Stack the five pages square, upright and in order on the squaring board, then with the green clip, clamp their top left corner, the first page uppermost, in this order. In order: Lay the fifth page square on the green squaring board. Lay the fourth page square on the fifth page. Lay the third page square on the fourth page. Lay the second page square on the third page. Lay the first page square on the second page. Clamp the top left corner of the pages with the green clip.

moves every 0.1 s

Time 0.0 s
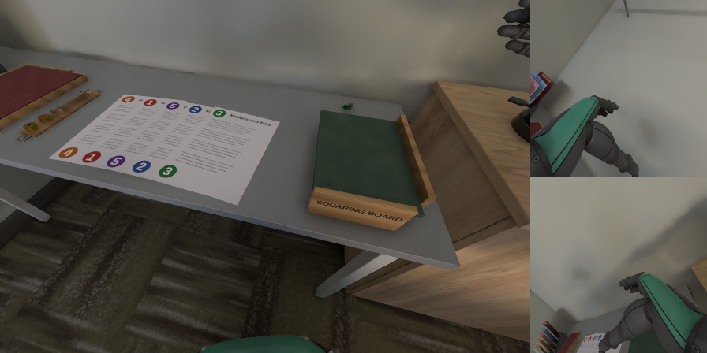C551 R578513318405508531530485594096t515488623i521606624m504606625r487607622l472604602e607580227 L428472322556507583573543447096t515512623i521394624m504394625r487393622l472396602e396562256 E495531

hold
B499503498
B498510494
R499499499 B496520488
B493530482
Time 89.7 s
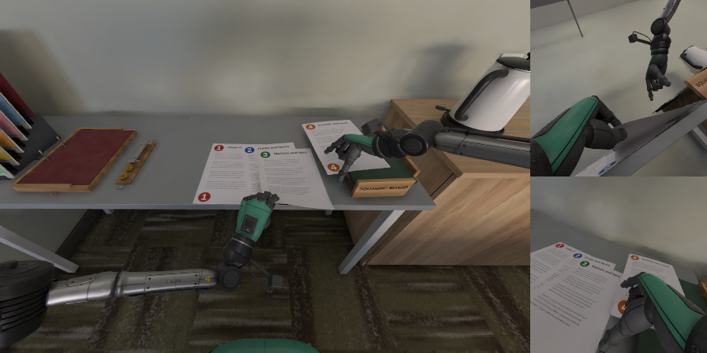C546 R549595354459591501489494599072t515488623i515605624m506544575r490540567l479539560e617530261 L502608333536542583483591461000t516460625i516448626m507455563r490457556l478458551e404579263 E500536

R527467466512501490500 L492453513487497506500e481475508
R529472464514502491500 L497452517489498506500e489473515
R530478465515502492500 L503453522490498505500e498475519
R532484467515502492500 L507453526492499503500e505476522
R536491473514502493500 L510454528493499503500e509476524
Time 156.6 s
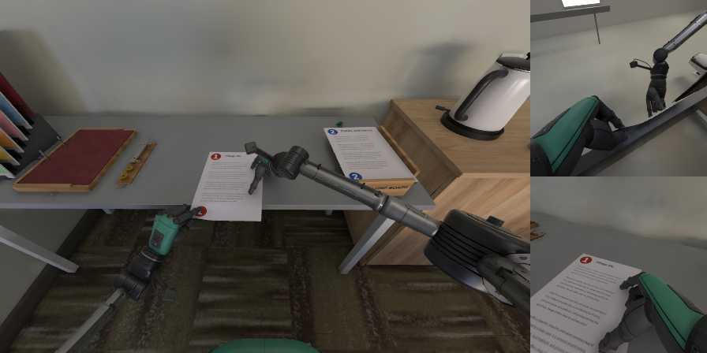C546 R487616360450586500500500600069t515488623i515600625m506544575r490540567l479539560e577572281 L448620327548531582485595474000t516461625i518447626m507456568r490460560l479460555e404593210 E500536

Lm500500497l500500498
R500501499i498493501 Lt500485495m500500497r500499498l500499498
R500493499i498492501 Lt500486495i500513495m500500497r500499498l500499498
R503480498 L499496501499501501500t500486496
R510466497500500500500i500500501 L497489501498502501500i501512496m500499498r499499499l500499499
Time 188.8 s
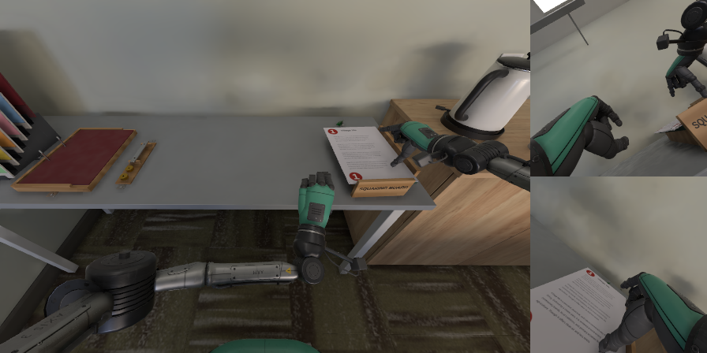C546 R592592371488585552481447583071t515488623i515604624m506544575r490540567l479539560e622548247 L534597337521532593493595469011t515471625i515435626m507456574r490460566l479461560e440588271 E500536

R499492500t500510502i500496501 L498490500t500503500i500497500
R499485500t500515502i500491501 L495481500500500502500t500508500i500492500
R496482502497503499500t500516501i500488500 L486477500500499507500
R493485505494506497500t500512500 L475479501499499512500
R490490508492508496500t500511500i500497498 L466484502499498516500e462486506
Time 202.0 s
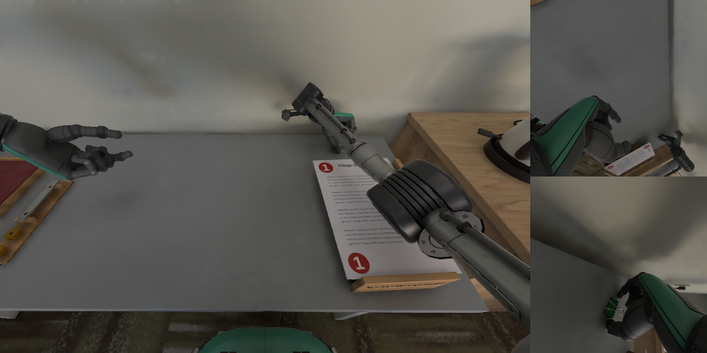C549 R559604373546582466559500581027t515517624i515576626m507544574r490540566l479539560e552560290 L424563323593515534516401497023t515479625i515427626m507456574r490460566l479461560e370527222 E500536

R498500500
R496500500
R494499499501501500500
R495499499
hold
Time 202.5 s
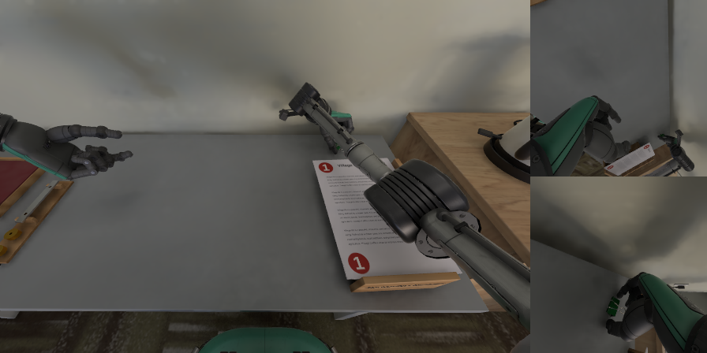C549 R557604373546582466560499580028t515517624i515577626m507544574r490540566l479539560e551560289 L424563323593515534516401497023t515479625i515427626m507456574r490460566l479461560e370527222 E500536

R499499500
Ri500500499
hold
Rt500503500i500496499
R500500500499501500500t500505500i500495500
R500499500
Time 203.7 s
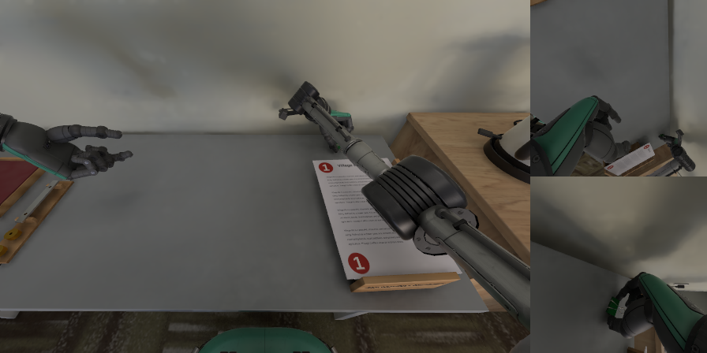C549 R557603373545582465561500579018t515524624i515569625m507544574r490540566l479539560e550558290 L424563323593515534516401497023t515479625i515427626m507456574r490460566l479461560e370527222 E500536

Rt502521494i503479494m500500497r500500497l501500497
Rt502529490i504472489
Ri504474490m500500497r500500497l501500497
Rt503528490i505473489m500500497r500500497
Rm500500497r500500497l500500498
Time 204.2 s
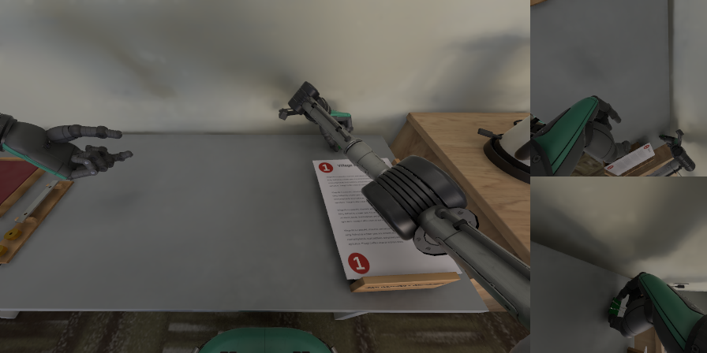C549 R557603373545582465561500579012t515527624i515566625m507544570r491540562l479539556e550558290 L424563323593515534516401497023t515479625i515427626m507456574r490460566l479461560e370527222 E500536

R500495500m500500497r500500497l500500498
R499490499500499501500
R498482499501494501500m500500497r500501497l500501498
R498477497501488501500
R498473496501484502500m500500497r499501498l500501498
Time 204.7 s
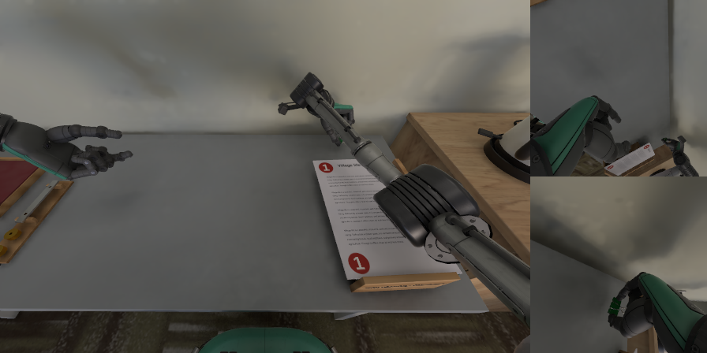C549 R556597373547583470554500584012t515527624i515566625m507544566r491541558l479540553e556561289 L424564323593515534516401497023t515479625i515427626m507456574r490460566l479461560e370527222 E500536

R497472495501481502500
R496474495501480502500
R496477495500481502500m500501499r500501499l500501499
R494484494500481502500
R493490494500480502500
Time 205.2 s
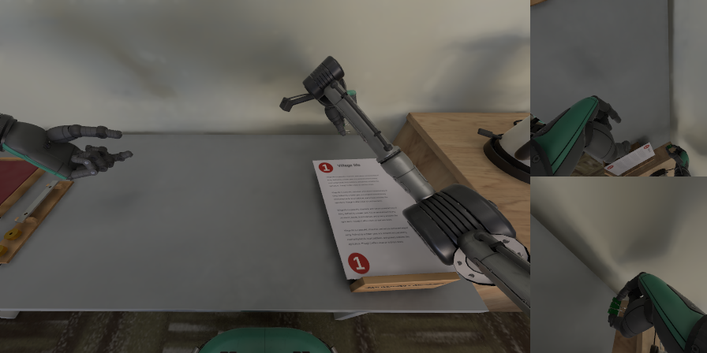C549 R554585371552585488522500597013t515527624i515566625m507545563r490542556l478541551e569567284 L424563323593515534516401497023t515479625i515427626m507456574r490460566l479461560e370527222 E500536

R493494493500480502500r500502499
R493495493500481502500
R493496492500481501500e519505490
R493496493500480501500e519503490
R493496493499480501500
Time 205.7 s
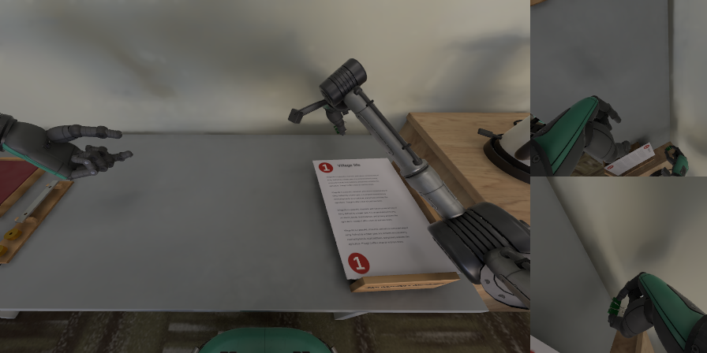C549 R550582368550586509483500599013t515527624i515566625m507545563r490543555l478541551e579571279 L424563323593515534516401497023t515479625i515427626m507456574r490460566l479461560e370527222 E500536

R493496493499481502500
R493496492499481502500
R493496493500480502500
R493496493500480502500
R494496493499481501500 L503499501
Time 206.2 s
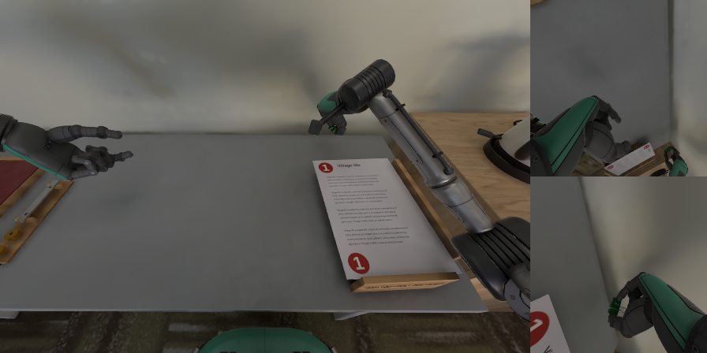C549 R546581365543587523453500588013t515527624i515566625m507545563r490543555l478541551e586572273 L424564323593515534516401497023t515479625i515427626m507456574r490460566l479461560e370527222 E500536

R494497493499481501500 L513500506501503502500
R493497493499480501500 L526500513502506504500
R494497494499480502500 L539501520504509505500
R494497494499480502500 L547501524505510506500
R494498494499480501500 L552502526505511506500
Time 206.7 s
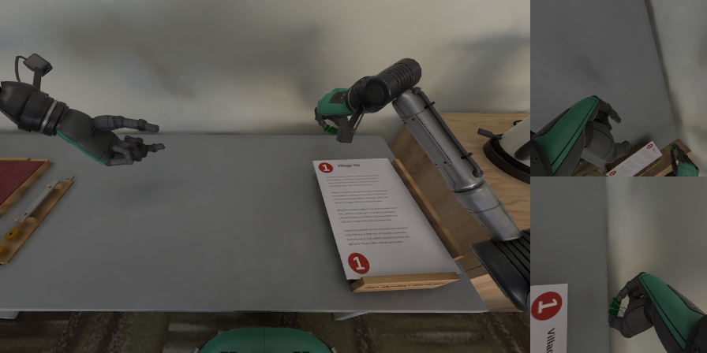C549 R542579361530588536423500564013t515527624i515566625m507545563r490543555l478541551e592572270 L441565332595521522523403489023t515479625i515427626m507456574r490460566l479461560e372537236 E500536

R494497493499481501500 L552501527504511507500
R494497493499481501500 L553501526504511506500
R493497493499480501500 L553501524504511505500
R494498494499480501500 L554504521501509502500
R494497494499480501500 L554505519498507499500e534508540
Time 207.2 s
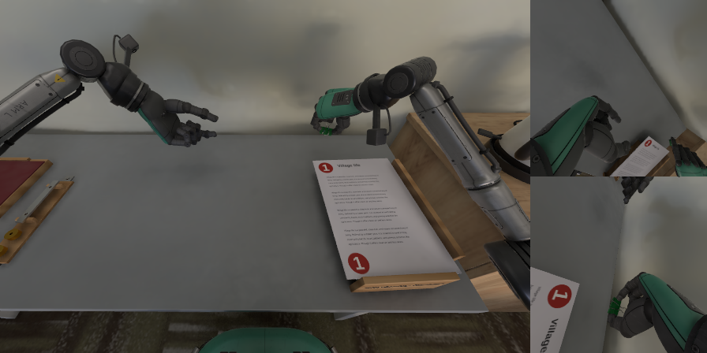C549 R538578358515589543406500534013t515527624i515566625m507545563r490543555l478541551e595570269 L468567344596527504527406481023t515479625i515427626m507456574r490460566l479461560e386549263 E500536

R494498494498480501500 L555507517496505496500
R493497494499480501500 L555507515495504495500
R493499494499481500500 L555508514494504494500
R493498494499481500500 L554508515495504494500
R493498494498480500500 L551509513496503495500
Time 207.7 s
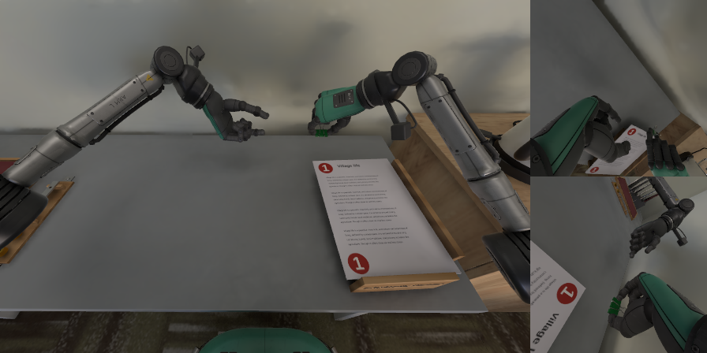C549 R534577355500590544400500499013t515527624i515566625m507545563r490543555l478541551e594569271 L496570352598518493517402487023t515479625i515427626m507456574r490460566l479461560e407553280 E500536

R493498493498480500500 L546510509496503496500
R493498493499480500500 L538511504
R493499494499480500500 L529510500
R493499494499480500500 L518508498
R493499494498481500500 L509505499
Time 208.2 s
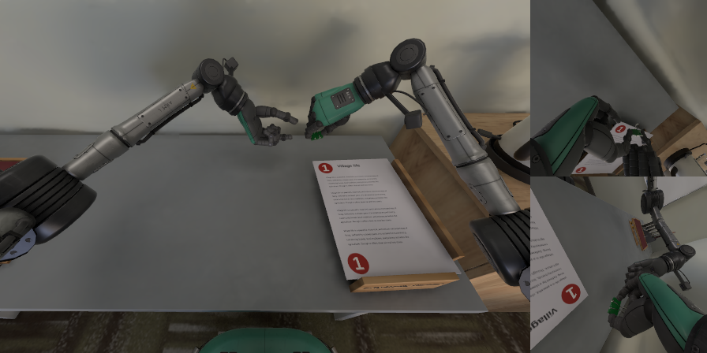C549 R530577352485591540407500464013t515527624i515566625m507545563r490543555l478541551e590566276 L512576354598515491514402490023t515479625i515427626m507456574r490460566l479461560e420555286 E500536

R493498494499481499500
R492499494499480499500
R493499494499480499500
R493499494499480500500
R493499495499481499500
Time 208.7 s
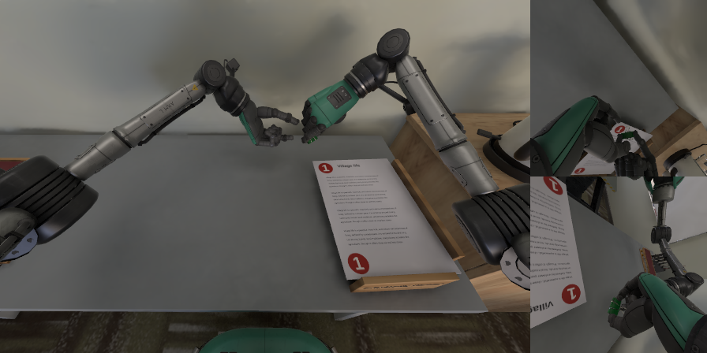C549 R526577349473591531425500434013t515527624i515566625m507545563r490543555l478541551e583562282 L512576354598515491514402490023t515479625i515427626m507456574r490460566l479461560e420555286 E500536

R493500495499481499500e490487512
R494499496499484499500e495485510
R496499496499489499500e499486507
R498499498500494500500e500491503
R500500499500498500500 L501499499
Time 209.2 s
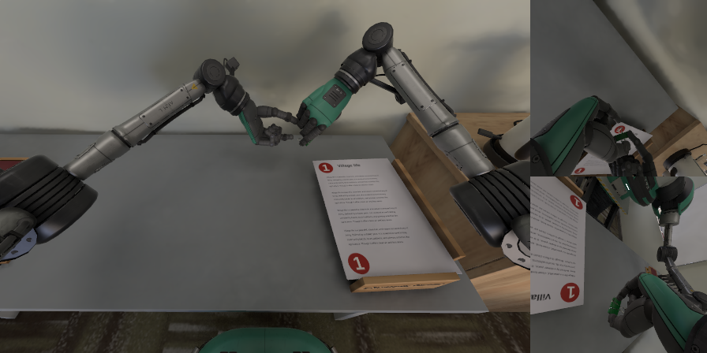C549 R524576347469592524440500420013t515527624i515566625m507545563r490543555l478541551e581556286 L512575354598515491514402490023t515479625i515427626m507456574r490460566l479461560e420555286 E500536

L501500499
hold
R499501500 L500501500
R499507502499500499500 L499508502
R499515504499500498500 L499517504
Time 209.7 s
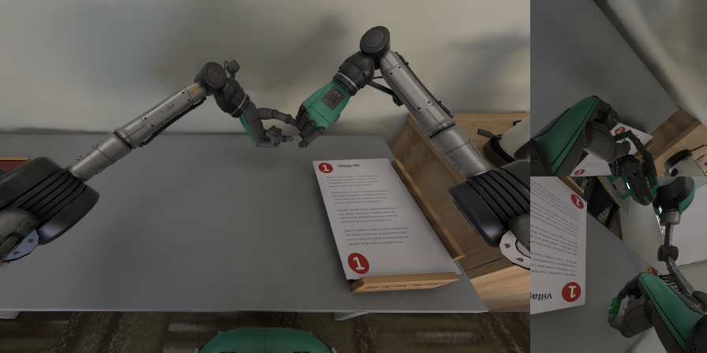C549 R524579347469592523440500420013t515527624i515566625m507545563r490543555l478541551e580556286 L512578354598515491514402489023t515479625i515427626m507456574r490460566l479461560e421556286 E500536

R499524506498501498500 L499527505
R499528506498501498500 L501532505500500499500
R500527504499500498500 L505531500
R501522501 L509525495
R501515499500500499500 L511517492
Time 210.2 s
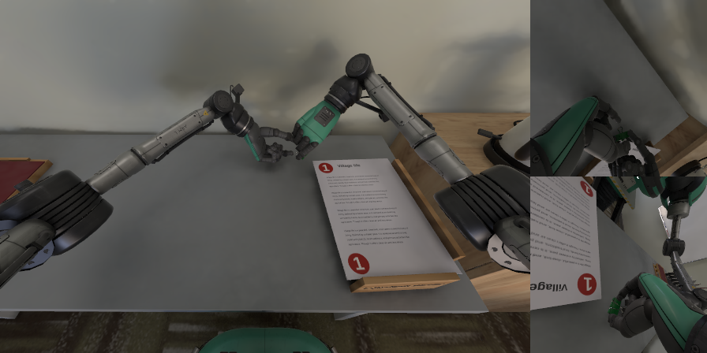C549 R524591349472594521440500420013t515527624i515566625m507545563r490543555l478541551e577558286 L514592354599514491513401490023t515479625i515427626m507456574r490460566l479461560e424561284 E500536

R501508499 L511511491
R500503500 L509505493
R500501500 L506502495
L504500497
hold
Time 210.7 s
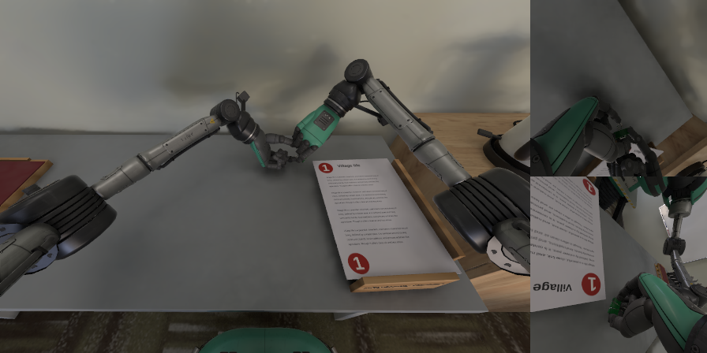C549 R524593349472594521440500420013t515527624i515566625m507545563r490543555l478541551e577559285 L518595352599514491514401490022t517478625i515427626m507456574r490460566l479461560e424563284 E500536

Lt498502500
hold
Lt498496500i500504500
L501499498500500501500t498495500i500506500
L501499498501500503500t499495500i500506500
Lt499496500i500507500
Lt499496500i500507500
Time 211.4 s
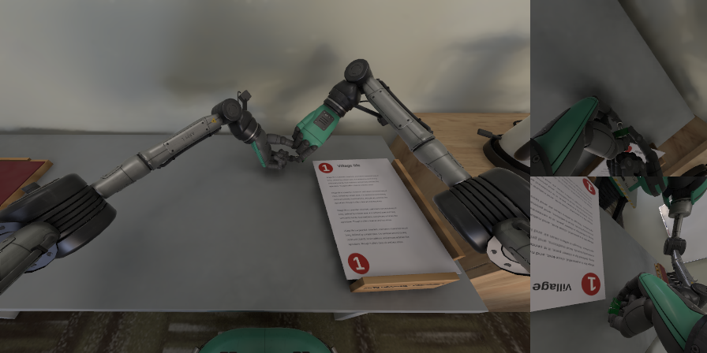C549 R524593349472594521440500420013t515527624i515566625m507545563r490543556l478541551e577559286 L518595352598517491516402489013t516472625i515433626m507456574r490460566l479461560e424562284 E500536

Lt499500500i500505500
Lt500490497i501511496m500500499r500500499l500500499
Lt502478492i504521491m500500497r500500497l501500497
Lt503470488i505528487
Lm500500497r500500497l501499497
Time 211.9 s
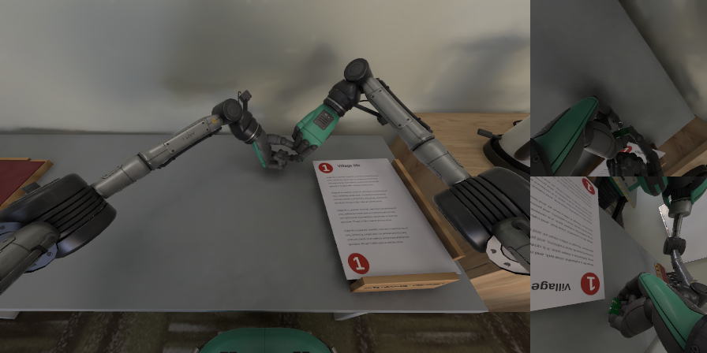C549 R524593349472594521440500420013t515527624i515566625m507545563r490543556l478541551e577559286 L518595352598517491516402489007t515469624i516438625m507456572r490460564l479461558e425562284 E500536

Lt503475490m500500497r500500497l501500497
Lm500500497r500500497l500500498
L500499500m500500497r500500497l500500498
hold
Lm500500497r500499498l500499498
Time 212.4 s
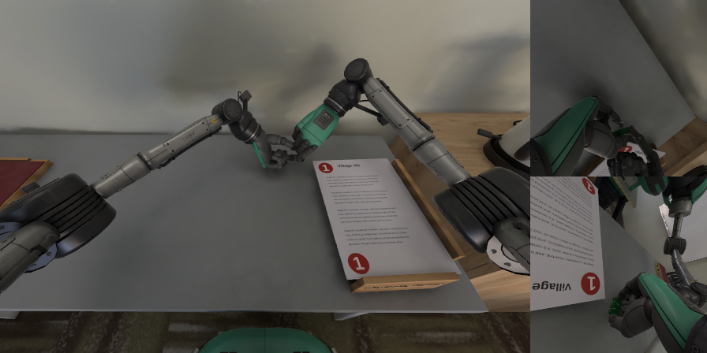C549 R524593349473594521440500420012t514528624i515565625m507545563r490543556l478541551e577559286 L518595351598517491516402489005t517467623i518438625m507456567r490460559l479460554e424562284 E500536

hold
Lm500500497r500499498l500499498
hold
hold
Rt505528490i504474490 L499499501t503475490m500499499r499499499l500499499
L498498502
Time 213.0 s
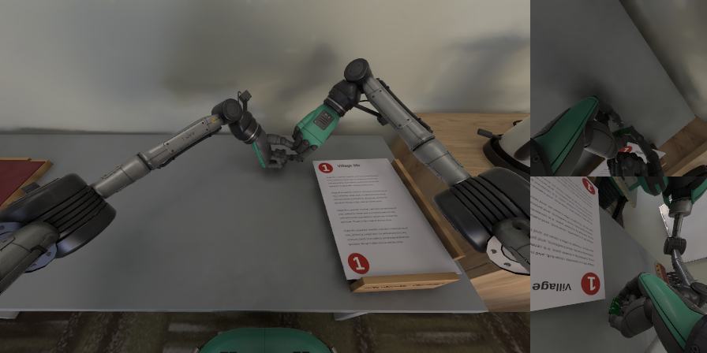C549 R524593349473594521440500420012t514528624i515565625m507545563r490543556l478541551e577559286 L518595352598517491516402489005t517467623i518438625m507455563r490459556l478459551e424562284 E500536

L498498502
L498498502r500498499
L497498502
L497498503
hold
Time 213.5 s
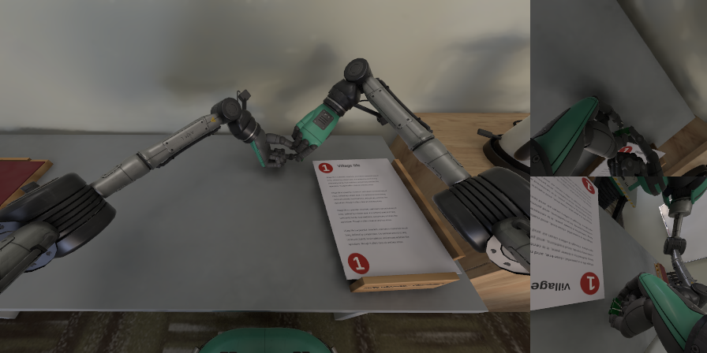C549 R523593350473594521440500420012t514527624i515565625m507545563r490543556l478541551e577559286 L517594352598517491516402489005t517467623i518438625m507455563r490457555l478458551e424562284 E500536

L497498503
hold
Rt507528490 Lt504476490
L497499503
hold
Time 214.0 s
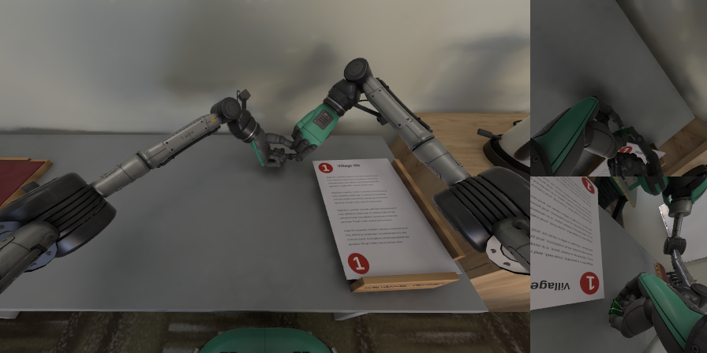C549 R523593350472594521440500420012t514527624i515564624m507545563r490543556l478541551e577559286 L517594352598517491516402489005t517467623i518439625m507455563r490457555l478458551e425562284 E500536

hold
R503501497 L498499501
R505502495 L500499500
R507502494 L502500498
R508502494 L504500498t505476490
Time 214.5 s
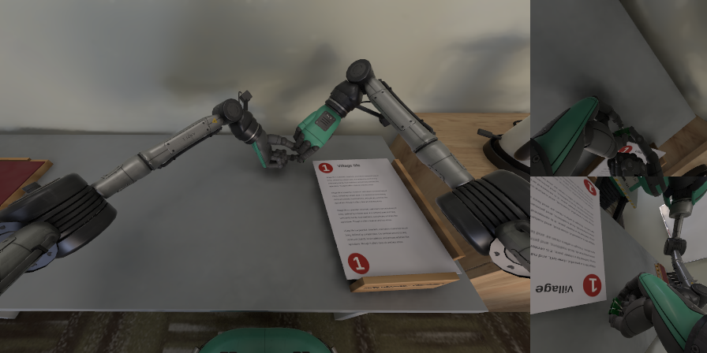C549 R525593349472594521440500420012t514527624i515564624m507545563r490543556l478541551e578560285 L519595351598517491516402489005t517467623i518439625m507455563r490457555l478458551e425562284 E500536

R509502493 L504500497
R509502492 L504499497
R509501492 L504499496
R509501492t508528490i504476491 L505498496
R509501493 L504499497
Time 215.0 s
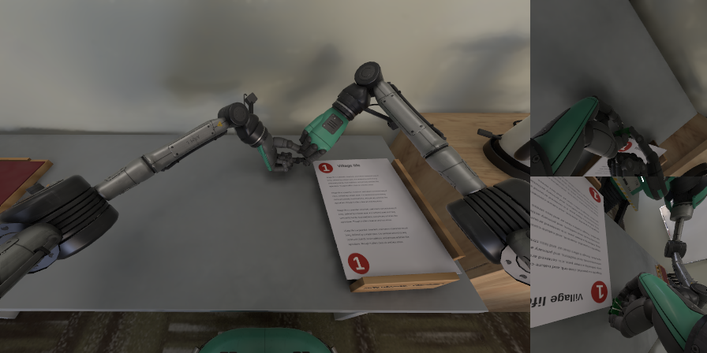C549 R528593346472594521440500420012t514527624i515564624m507545563r490543556l478541551e582561283 L522595349598517491516402489005t517466623i518439625m507455563r490457555l478458551e425563284 E500536

R508502494 L503499498
hold
hold
R502501498
hold
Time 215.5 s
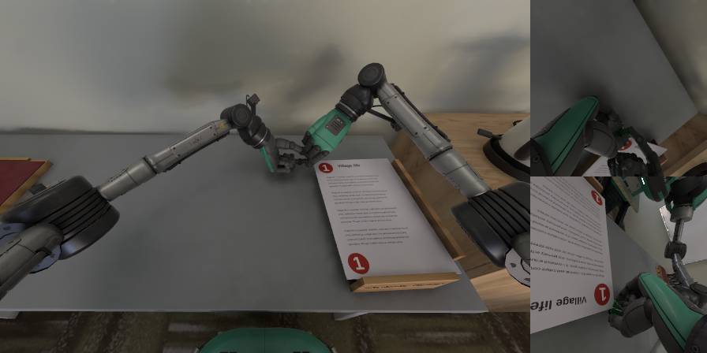C549 R530593345472594521440500420012t515528624i515564625m507545563r490543556l478541551e584562282 L524595347598517491516402489004t518466623i518439625m507455563r490457555l478458551e426563284 E500536

Lt504482493i501520492
R502501498 L497498502t501494498i500507498
R502500498 L498498502t500501500i501500500
R502498499 L498499501t501501500i502500500
R501497499 L498499501t501500499i501500499
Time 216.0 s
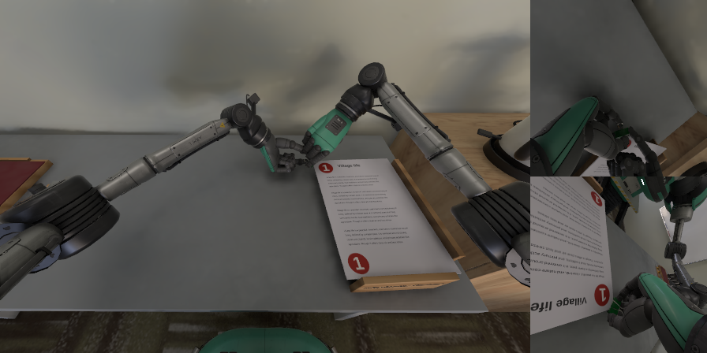C549 R530593345472594521440500420012t517527624i515565625m507545563r490543556l478541551e584562282 L524595348598517491516402489011t516471624i517435626m507455563r490457555l478458551e426563284 E500536

R501497500 Lt501499499i501500499
R501497500 Lt501504500i501496500m500501502r500501501l500501501
Lt500508500i499492500m500501506r500501502
Rt502528490 Lt499509500i498491500m500502507r500501505l501502505
Li498496500m500501507r500501504l501501504
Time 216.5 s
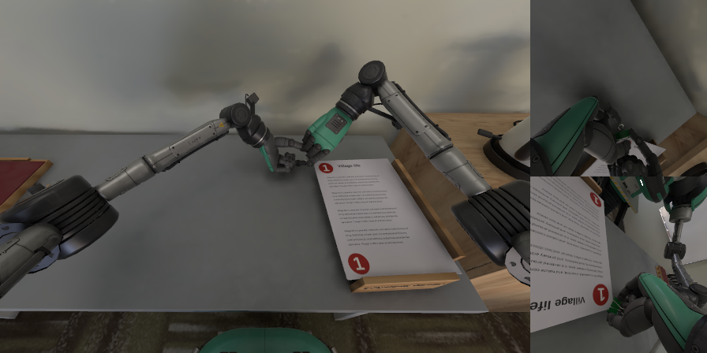C549 R530592345473594521440500420012t518528624i515565625m507545563r490543556l478541551e583562282 L523595348598517491516402489023t516479624i516425625m507457569r490458559l478460554e425563284 E500536

Lt499502501i499500500m499500505r500501506l501501506
Lt498501501i499502500m499499504r500501505
Lr500501504l500501503
Lm500500501r500500502
Ll500500501
Lr500500501
Lt498500500
L501499498
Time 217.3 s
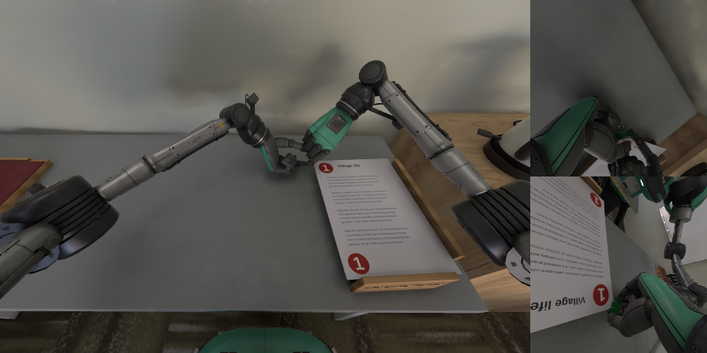C549 R530592345473594521440500420012t517528624i515565625m507545563r490543556l478541551e584562282 L523595348598517491516402489024t516480625i515427625m506457574r490460566l478461560e425563284 E500536

hold
Rt502527490i505474490 Lt498500500
hold
L501500499500500500500
hold
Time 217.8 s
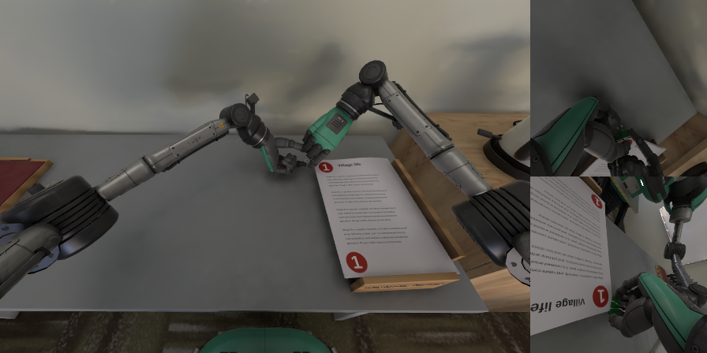C549 R530592345472594521440500420011t514528624i522565625m507545563r490543556l478541551e584562282 L523595348598517491516402489022t515479625i515427625m506457574r490460566l478461560e425563284 E500536

R500500500
Rt508527490i498473488 L500499499t498502500
Rt505517495i497482494 L499498500
Rt500503499i502496499 L495497502
Rt497500500i507500501 L491496504
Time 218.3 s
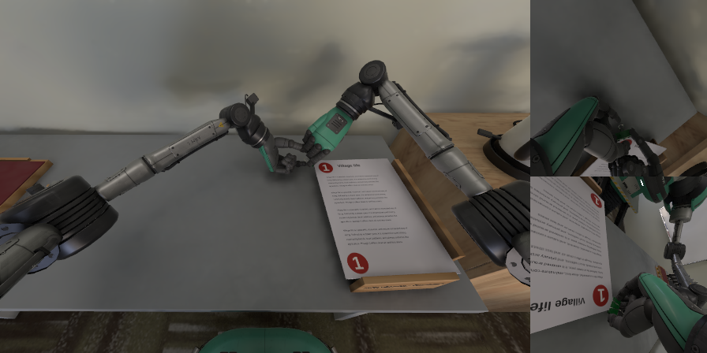C549 R530592345472594521440500420013t516527624i516565625m507545563r490543556l478541551e584562282 L523594348598517491516402490022t515479625i515427625m506457574r490460566l478461560e425563284 E500536

Rt498499500i503501500 L485494505t499502499
Rt500499500i501501500 L480490503t501500500
Rt500499500i501502500 L474485498
R500498499t501491500i501508500m500499503r500498502l500499501 L471481493
R501495498t501490500i497512500m500499507r500499504l500499503 L469479490
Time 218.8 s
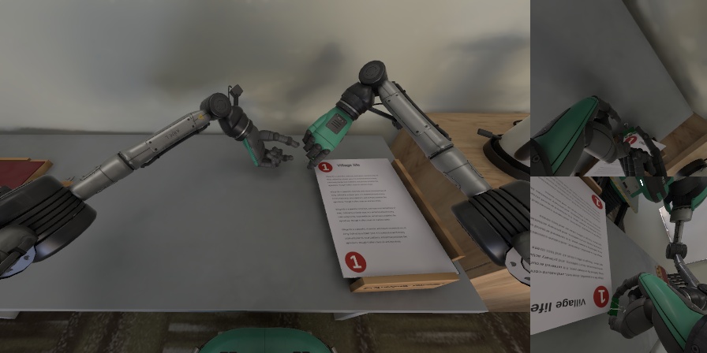C549 R530592345473594521440500420019t513523624i522571626m507544564r490543556l478541551e584562282 L512588348598517492516402489023t514480625i515427625m506457574r490460566l478461560e416561282 E500536

R503490497t501493500i496508500m500498507r500498507l501498506 L473476485
R505484497t501498500i496502499m499500506l500500504 L481473477
R506477496i496498499m499500504r500500504l500500502e509490501 L490470469
R507468495i497499500m500501503r500500502l500500502e514482501 L496469465
R508462493r500500502e515478501 L499474469
